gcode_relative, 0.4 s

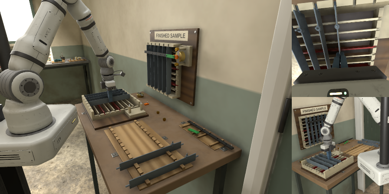R 294 376 48, 0 0 -100, 45 -90 0, 2. Base. Camera 493 -622 423, 1 94 -34, 100 -2 -3

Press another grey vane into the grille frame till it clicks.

G91 G1 X0.0 Y0.0 Z3.0 A0.0 B0.0 C0.0 S15.1
